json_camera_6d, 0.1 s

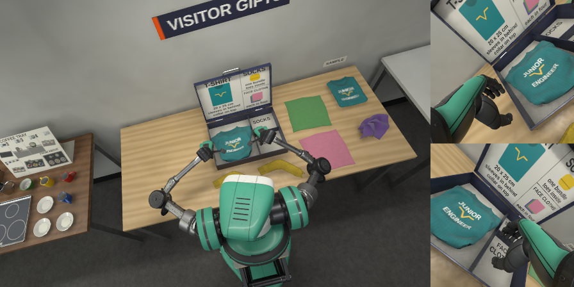R 261 -24 1483, 17 46 87, -33 -81 49, 50, tips 15 14 124, 21 79 125, 4 79 125, -12 80 121, -28 81 109. L -21 52 1492, 16 45 88, 7 88 -47, 50, tips 15 -14 124, 21 -79 126, 4 -79 125, -12 -80 122, -28 -81 109. Base. Camera 2270, -16 -46 -87
{"right": {"position": [0.261, -0.024, 1.483], "rotation": [-0.931, 0.365, -0.016, -0.326, -0.810, 0.488], "gripper": 0.050, "thumb": [0.015, 0.014, 0.124], "index": [0.021, 0.079, 0.125], "middle": [0.004, 0.079, 0.125], "ring": [-0.012, 0.080, 0.121], "little": [-0.028, 0.081, 0.109]}, "left": {"position": [-0.021, 0.052, 1.492], "rotation": [0.985, -0.133, -0.110, 0.066, 0.881, -0.469], "gripper": 0.050, "thumb": [0.015, -0.014, 0.124], "index": [0.021, -0.079, 0.126], "middle": [0.004, -0.079, 0.125], "ring": [-0.012, -0.080, 0.122], "little": [-0.028, -0.081, 0.109]}, "base": [0.000, 0.000, 0.000]}

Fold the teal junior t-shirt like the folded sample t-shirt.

{"right": {"position": [0.261, -0.028, 1.485], "rotation": [-0.919, 0.393, -0.033, -0.359, -0.797, 0.487], "gripper": 0.042, "thumb": [0.015, 0.022, 0.123], "index": [0.021, 0.075, 0.125], "middle": [0.004, 0.077, 0.125], "ring": [-0.012, 0.078, 0.121], "little": [-0.028, 0.079, 0.109]}, "left": {"position": [-0.021, 0.053, 1.493], "rotation": [0.985, -0.133, -0.110, 0.066, 0.880, -0.469], "gripper": 0.050, "thumb": [0.015, -0.014, 0.124], "index": [0.021, -0.079, 0.126], "middle": [0.004, -0.080, 0.125], "ring": [-0.012, -0.080, 0.122], "little": [-0.028, -0.081, 0.109]}, "base": [0.000, 0.000, 0.000]}
